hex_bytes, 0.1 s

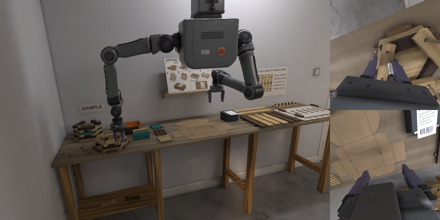R 395 390 1561, 0 100 0, 99 0 15, 94. L -340 567 1274, 0 100 0, -97 0 25, 42. Base. Camera 620, -1 28 96, 100 5 0

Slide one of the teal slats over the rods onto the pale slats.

8008008008008008000007FD80574F8008008008D9800800800
